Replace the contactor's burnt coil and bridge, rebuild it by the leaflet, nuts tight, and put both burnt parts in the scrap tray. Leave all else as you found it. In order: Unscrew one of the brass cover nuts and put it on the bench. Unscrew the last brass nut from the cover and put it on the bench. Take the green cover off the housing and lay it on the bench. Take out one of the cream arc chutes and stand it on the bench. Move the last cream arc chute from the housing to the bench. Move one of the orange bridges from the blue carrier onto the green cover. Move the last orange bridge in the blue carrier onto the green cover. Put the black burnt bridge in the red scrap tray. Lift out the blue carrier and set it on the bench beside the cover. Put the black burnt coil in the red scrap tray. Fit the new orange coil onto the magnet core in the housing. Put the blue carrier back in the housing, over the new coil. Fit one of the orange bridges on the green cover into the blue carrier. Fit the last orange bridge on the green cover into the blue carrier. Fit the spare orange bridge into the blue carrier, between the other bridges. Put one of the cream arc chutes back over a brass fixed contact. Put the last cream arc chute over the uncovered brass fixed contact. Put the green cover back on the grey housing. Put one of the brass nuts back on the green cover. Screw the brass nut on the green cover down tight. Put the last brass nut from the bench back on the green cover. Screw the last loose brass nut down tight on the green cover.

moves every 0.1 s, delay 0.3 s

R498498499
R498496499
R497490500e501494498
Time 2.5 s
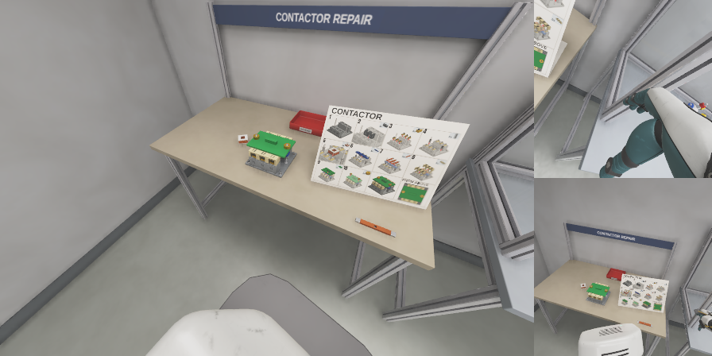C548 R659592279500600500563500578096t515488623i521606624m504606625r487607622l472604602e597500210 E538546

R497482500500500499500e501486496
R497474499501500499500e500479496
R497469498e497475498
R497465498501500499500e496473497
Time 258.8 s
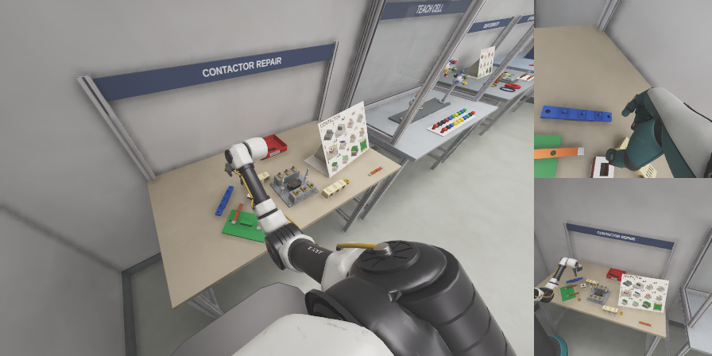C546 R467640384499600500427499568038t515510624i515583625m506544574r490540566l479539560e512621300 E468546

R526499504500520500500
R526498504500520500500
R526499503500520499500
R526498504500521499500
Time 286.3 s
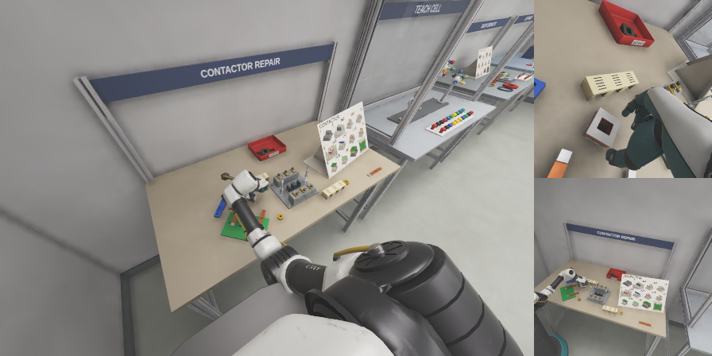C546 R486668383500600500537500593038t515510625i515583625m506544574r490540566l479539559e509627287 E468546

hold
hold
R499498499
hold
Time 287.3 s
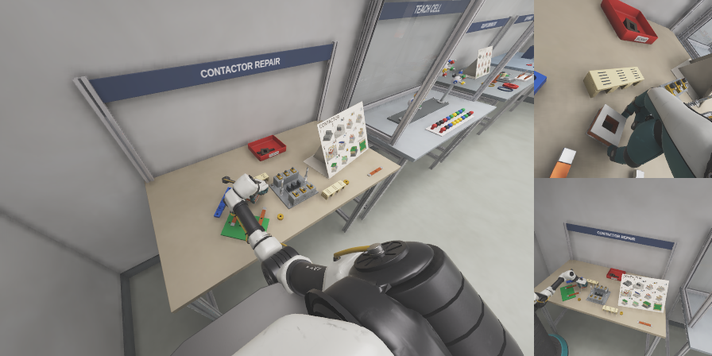C546 R486672383500600500537500593029t515516625i514577626m506544574r490540566l479539559e509627286 E468546

Rt503532491i504469490m500500497l501500497
Rt503534491i505468490m500500497r500500497l501501498
Rm500500497r500500497l501501498
Ri504468490m500500497l500500498
R500496498m500500497r500500497l500500498
R500491498
R500486499m500500497r500501497l500501498
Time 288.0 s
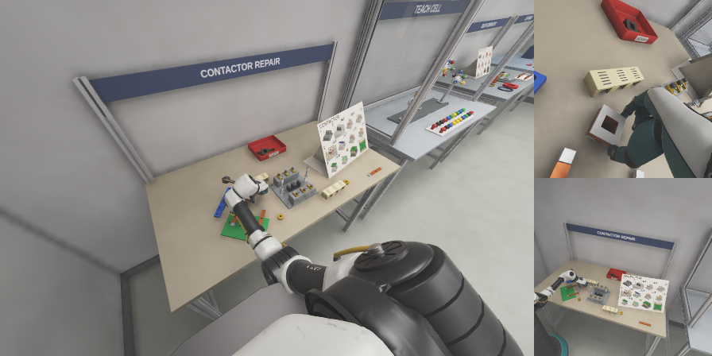C546 R486672383500600500537500593028t515517625i517575626m506544569r490540561l479540555e509627286 E468546

R499483499
R499481499m500500497r499501498l500501498
R499478499
R500482499
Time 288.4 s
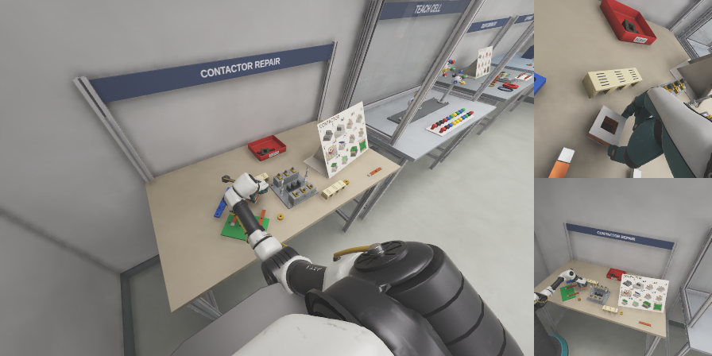C546 R486670383500600500537500593028t515516625i515575625m506544566r491540558l479540553e509627286 E468546

R500489499m500501499r500502499
hold
hold
hold
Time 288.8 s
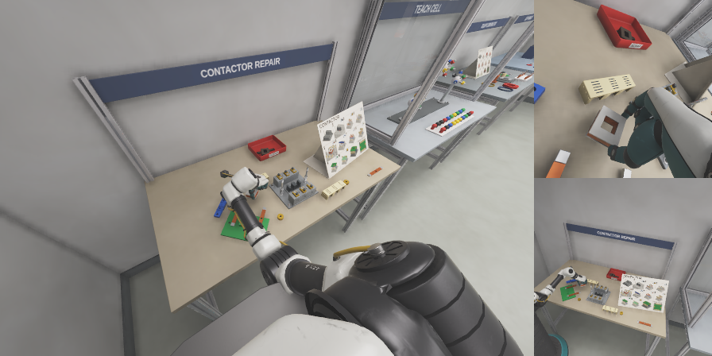C546 R486663383500600500537500593028t515516625i515575625m506544563r490541556l478541551e508627287 E468546

hold
R499485499
R499472499
R500459499
R502456499
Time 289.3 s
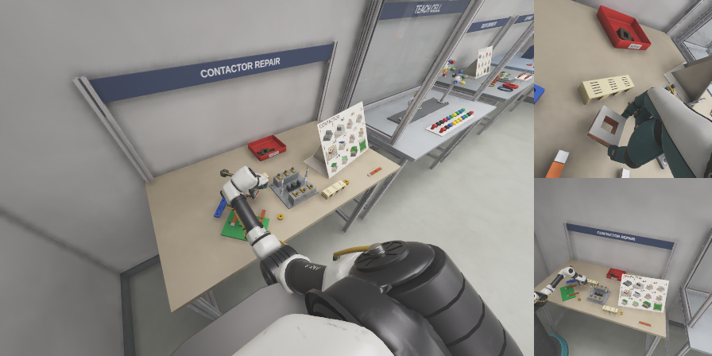C546 R486663383500600500537500593028t515516625i515575625m506545562r490543556l478541551e508627287 E468546

R509457501500502500500
R519465503500505501500
R530476506501511502500
R539487508502516502500
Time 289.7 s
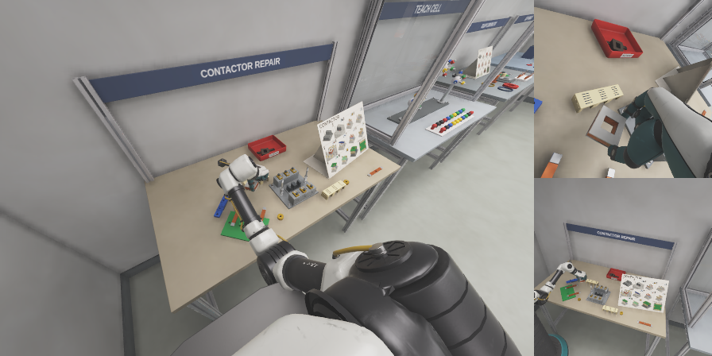C546 R487647383500600500538500593028t515516625i515575625m506545562r490543556l478541551e506625289 E468546

R546495509502518502500
R551497510502519502500
R553497511502520503500
R553497511502520503500
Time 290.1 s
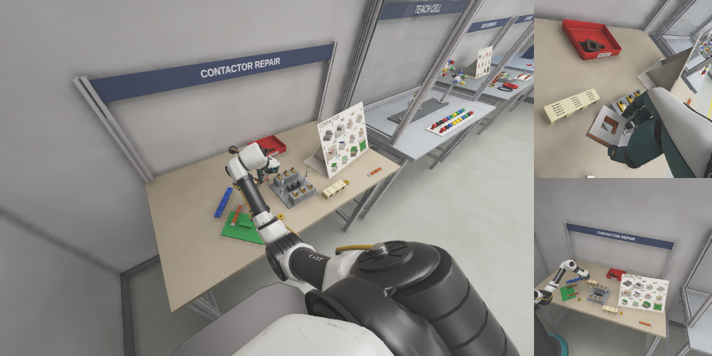C546 R499640386498600502552499585028t515516625i515575625m506545562r490543556l478541551e512624295 E468546

R550498510502519502500
R546500509502518502500
R537506507502515502500
R528514505501511501500
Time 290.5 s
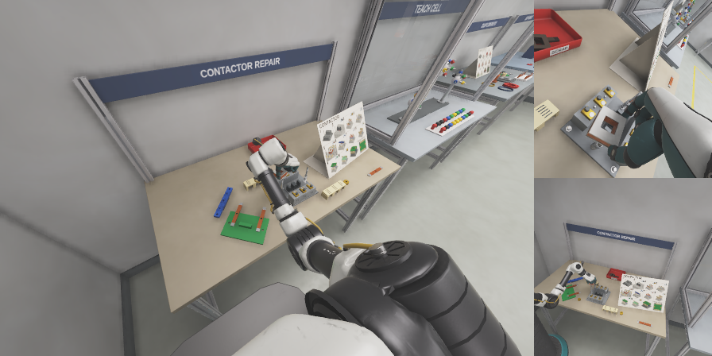C546 R520640391495600506573500568028t515516625i515575625m506545562r490543556l478541551e526624300 E468546

R517526503
R509533501501502500500
R503533499
R500526498
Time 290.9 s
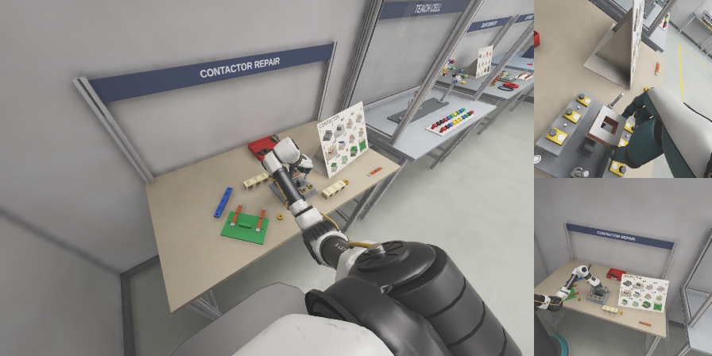C546 R534645394494599508585501553028t515516625i515575625m506545562r490543556l478541551e537622303 E468546

R499514498t505534490
hold
R500497499
R500497499t503533490
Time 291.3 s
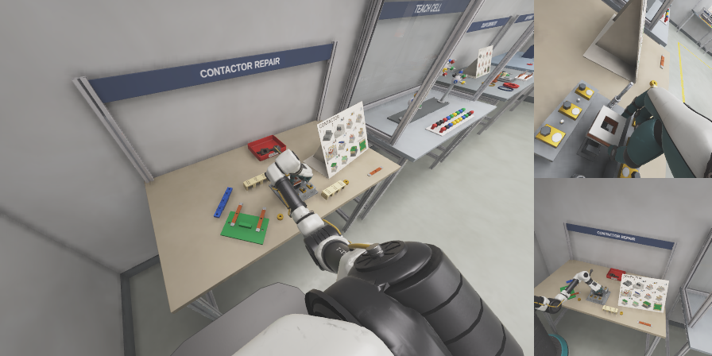C546 R536658395494599509585500553028t515516625i515575625m506545562r490543556l478541551e538624300 E468546

hold
R500498499500499500500
R500500498500498500500
R500502498500497500500
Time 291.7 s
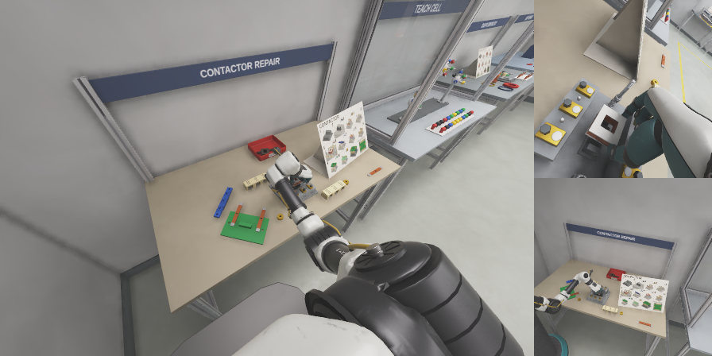C546 R536658395494599509585500553028t516517624i514575625m506545562r490543556l478541551e538624300 E468546

R500503498t502533491
R500504498
R500506498
R499507499
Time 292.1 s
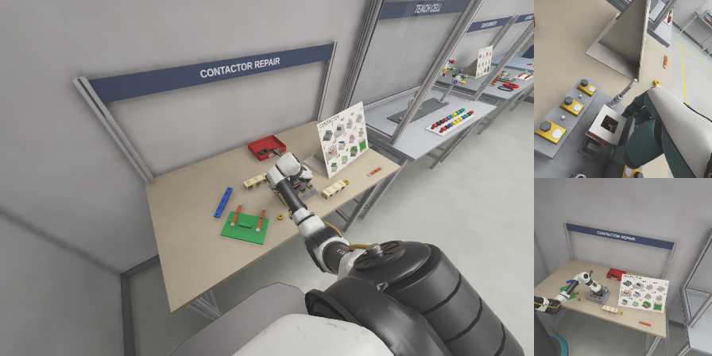C546 R536659395494599509583500555028t516517624i514575625m506545562r490543556l478541551e539625299 E468546

R500508499
R500509499
R500509498t501533491
R499506498
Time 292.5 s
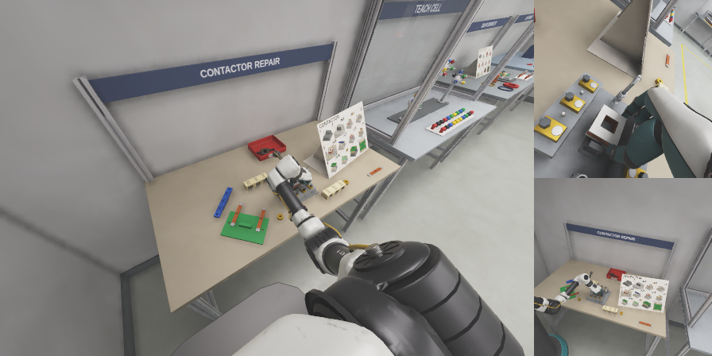C546 R536663395494599508583500555028t516517624i514575625m506545562r490543556l478541551e539625299 E468546

R499502498501499500500
hold
hold
R500497499
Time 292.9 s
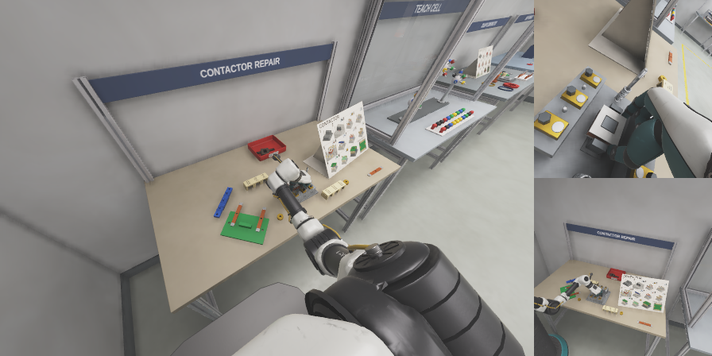C546 R536667394494599508583500555028t515517624i514575625m506545562r490543556l478541551e538625298 E468546

R500498499t501525494i504475494
Rt500509499i501491499
Rt500499500i499501500
Rt500497500i499503500
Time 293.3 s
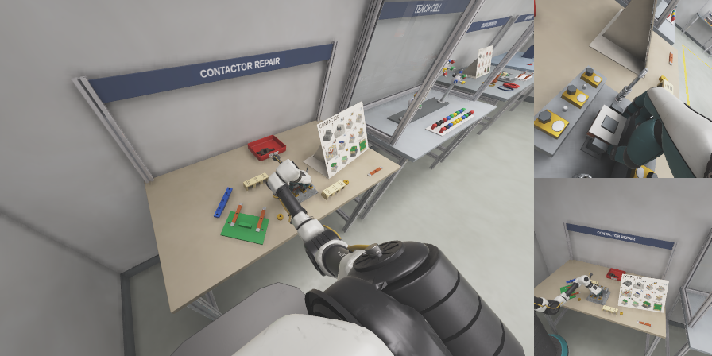C546 R536667394494599509583500556028t515517624i514575625m506545562r490543556l478541551e538626297 E468546

Rt500496500i500505500
Rt500494500i500507500m500499505r500498504l500500503
Rt500496500i501504500m500499506r500499504l500499503
Rt500499500m500500507r500498507l501498506
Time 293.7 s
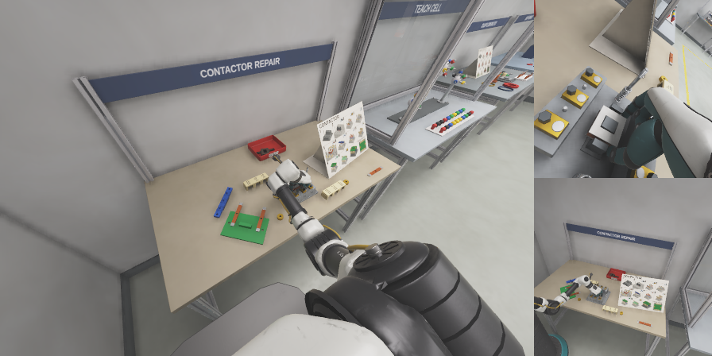C546 R536667395494599509583500556033t515514624i514578626m506545562r490543556l478541551e539626298 E468546

Rt500501500m500500506l500498504
Rm500500505r500500503l500500503
R499497499t500501500r500500502l500500502
R499493499m500500502r500500502
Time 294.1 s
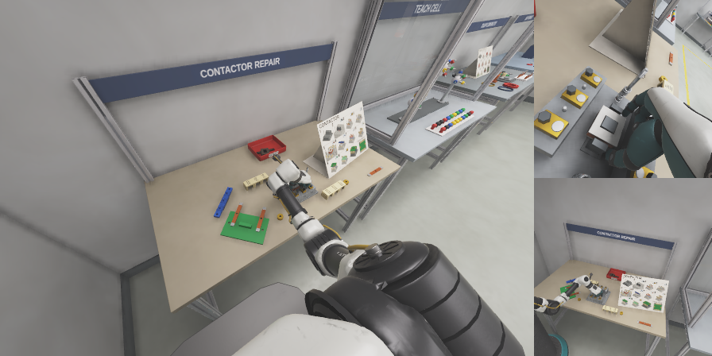C546 R536667395494599509583500556038t515510625i515583626m506544569r490541562l479540556e539626298 E468546

R499487499
R500480499r500500502l500500501
R500476499r500500501
R500476499
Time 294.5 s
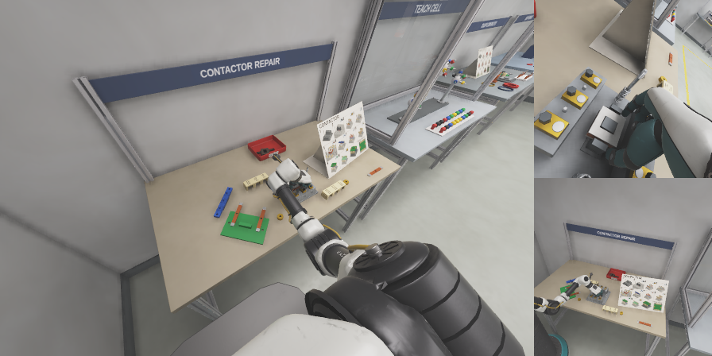C546 R536666395494599509583500556037t515511625i515583626m506544574r490541565l478539559e539626298 E468546

R500479498
R499487498
hold
R499498499
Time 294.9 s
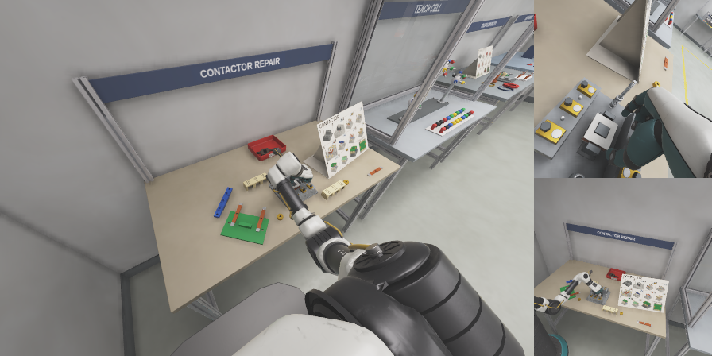C546 R536657395494599509583500556037t515511625i515583626m506544574r490541566l478539559e540625299 E468546

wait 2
Ri500501500m500500501
Rt500495501i502507501m499501512
Rt500487501i505515501m499512533
Rt500481499i506519499m499541546
Rt500483497i506514497m501555535
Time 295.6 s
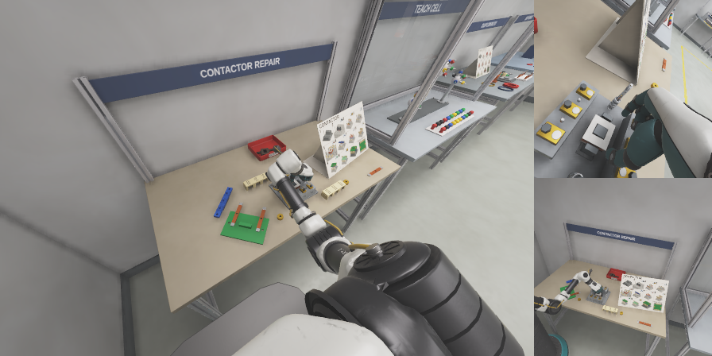C546 R536655395494599509583500556037t515511625i515583626m506544574r490541566l478539559e540624300 E468546

Rm501547516
Rt500495499m501526503
Ri501504499
hold
